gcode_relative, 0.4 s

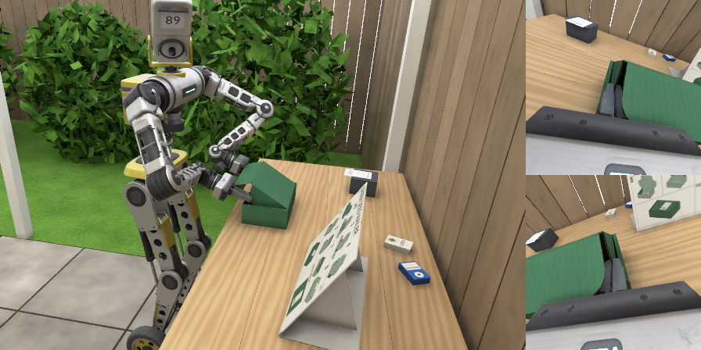R 381 -104 100, 94 5 -32, 3 -100 -7, 2. L 368 116 103, 94 8 -32, 11 -99 7, 2. Base. Camera 751 -1349 749, -23 89 -39, 96 27 5

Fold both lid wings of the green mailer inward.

T1 G91 G1 X0.2 Y-0.7 Z-0.3 A-0.1 B-0.3 C-0.1 S13.8
T2 G91 G1 X0.0 Y0.0 Z0.0 A0.0 B0.1 C0.1 S13.8
